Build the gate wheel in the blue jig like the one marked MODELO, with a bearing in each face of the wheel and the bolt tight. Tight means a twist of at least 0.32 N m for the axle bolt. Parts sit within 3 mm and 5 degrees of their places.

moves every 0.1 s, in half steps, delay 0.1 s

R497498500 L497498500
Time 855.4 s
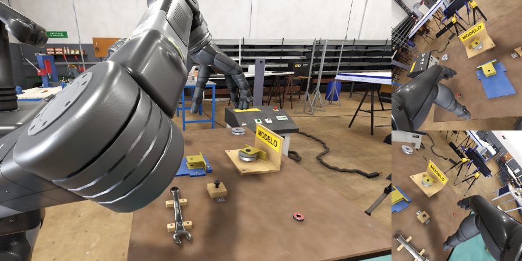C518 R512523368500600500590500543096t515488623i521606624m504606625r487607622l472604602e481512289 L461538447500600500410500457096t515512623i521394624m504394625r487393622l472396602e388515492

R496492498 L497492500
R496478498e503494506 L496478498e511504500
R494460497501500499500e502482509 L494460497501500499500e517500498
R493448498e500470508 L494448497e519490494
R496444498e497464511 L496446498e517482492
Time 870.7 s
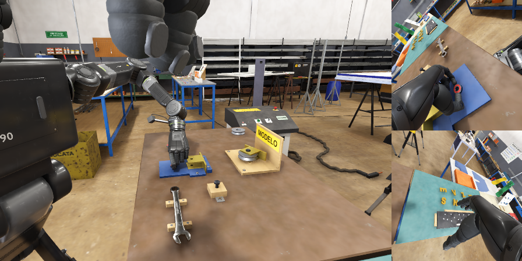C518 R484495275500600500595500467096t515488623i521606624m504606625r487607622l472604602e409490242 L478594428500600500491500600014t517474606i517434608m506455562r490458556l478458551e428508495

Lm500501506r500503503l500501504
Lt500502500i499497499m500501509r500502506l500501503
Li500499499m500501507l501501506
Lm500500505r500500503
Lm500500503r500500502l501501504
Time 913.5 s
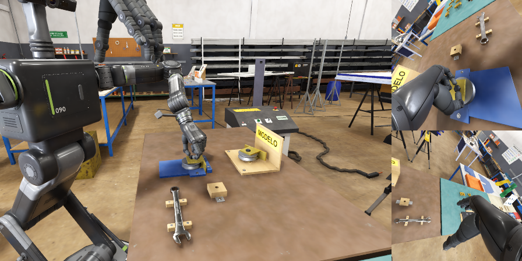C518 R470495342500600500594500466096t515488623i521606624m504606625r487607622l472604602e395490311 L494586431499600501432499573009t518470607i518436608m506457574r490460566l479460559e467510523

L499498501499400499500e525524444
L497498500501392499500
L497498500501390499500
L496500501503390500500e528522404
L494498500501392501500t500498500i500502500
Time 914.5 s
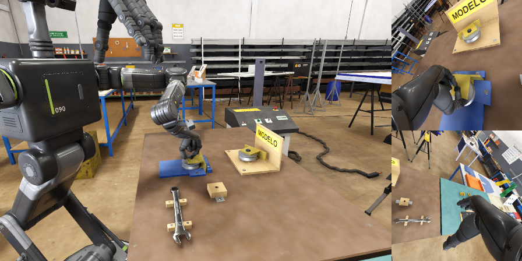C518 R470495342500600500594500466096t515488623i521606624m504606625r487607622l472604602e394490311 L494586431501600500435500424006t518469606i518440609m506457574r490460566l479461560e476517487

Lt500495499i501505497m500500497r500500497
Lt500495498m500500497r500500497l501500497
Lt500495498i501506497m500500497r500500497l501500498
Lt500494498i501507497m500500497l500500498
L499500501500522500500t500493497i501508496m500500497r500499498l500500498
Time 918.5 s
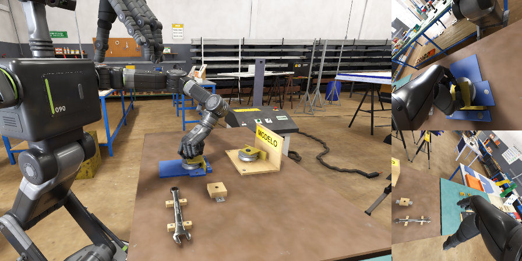C518 R470495342500600500594500466096t515488623i521606624m504606625r487607622l472604602e394490310 L494587430500600501581500559010t519471606i518437608m507455563r490457556l478459552e475520500

L500498503500390500500m500500506r500503504l500500503
L500496503499398499500i500499500m500500506r500502506l500500504e471466575
L500496503499412499500m500500506r500501504l501502505
L500496503499424499500m500501505l501502503e486450529
L499498501500430500500r500500502l500500502
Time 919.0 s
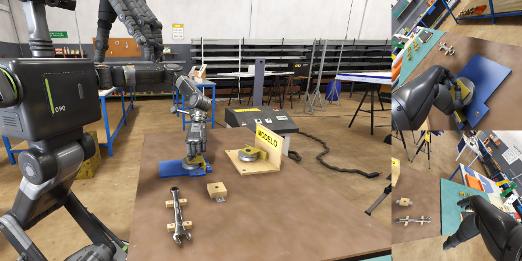C518 R470495342500600500594500466096t515488623i521606624m504606625r487607622l472604602e394490310 L495587431500600501507499600009t518470606i518436608m507455571r490460562l478460557e469514519

L499496501499438499500r500500502l500500502
L496496501499446499500r500500502
L494498503500448500500m500500501r500500502e499484499
L496498501500446500500
L500498503500438500500
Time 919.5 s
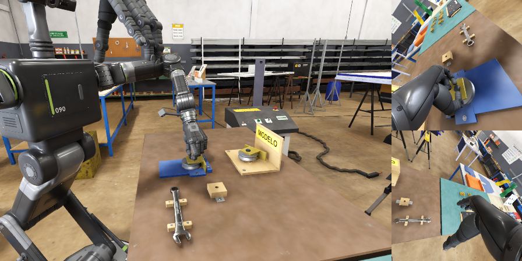C518 R470495342500600500594500466096t515488623i521606624m504606625r487607622l472604602e394490311 L494586431500600500458499591009t518470606i518436608m507456574r490460565l478460559e467503521

L500500503500430500500
L501496501499420499500
L499496501499408499500e519528464
L497498500500398500500
L497498500501392499500e533516415
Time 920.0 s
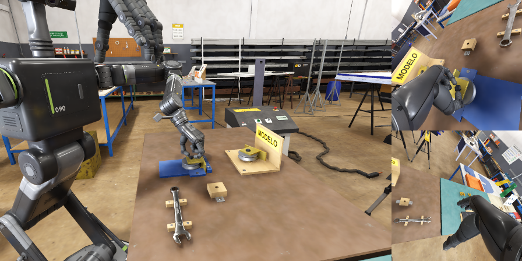C518 R470495342500600500594500466096t515488623i521606624m504606625r487607622l472604602e394490310 L494587432500600499410500544009t518470606i518436608m507456574r490460566l478460560e469511519

L494498500501390499500
L494498500503388500500e527520399
L493500501501390501500t499496500i500504500
L494498500503390500500t500495500i501505500e513526407
L494500500503402500500t500501500i500505500e508504417
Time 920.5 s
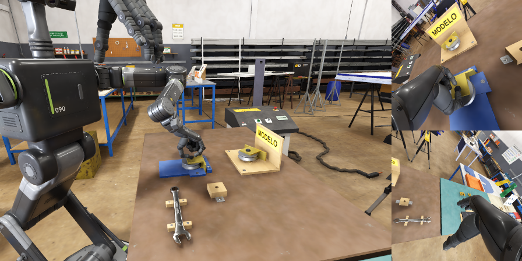C518 R470495342500600500594500466096t515488623i521606624m504606625r487607622l472604602e394490311 L494586431500600499412500452007t517469607i518438608m507456574r490460566l478460560e475516498

L497500500503440500500t501501500
L497500503501478501500t501498498i501503498m500500499
Li501503498m500500498r500500498l501500498
Lt500496498i501504498m500500497
Lt500496498i500505498m500500497r500500497l500500497
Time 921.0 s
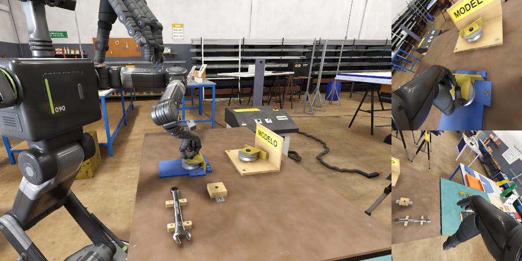C518 R470495342500600500594500466096t515488623i521606624m504606625r487607622l472604602e394490310 L493586431501600500435500424005t518468606i519440608m507456573r490460565l479460559e476517487

Lt500495498m500500497r500500497
Li501506498m500500497l500500498
L499500501500534500500t500494497i501507497m500500497r500499498l501499498
L501500501500578500500t500493497m500500497r500499498e498474554
L501500501500610500500i502508496l500499498
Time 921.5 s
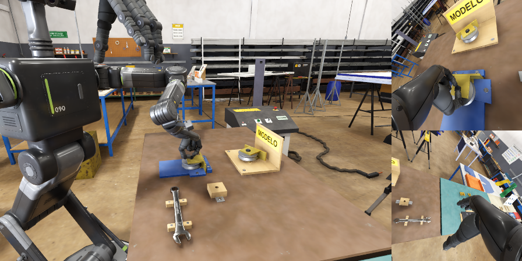C518 R470495342500600500594500466096t515488623i521606624m504606625r487607622l472604602e394490310 L494586431500600500424500435005t518468606i518440608m507456568r490460561l479460555e476516488

L501500501500618500500t500492496i502509496r500499498e485470593
L501500501499620501500
L500500500499620501500t500491495i501510495m500500498r500499498l500500499e470476601
L500500500500618500500
L500502500500614500500t501490495i502511495m500499498l500500499e472476567
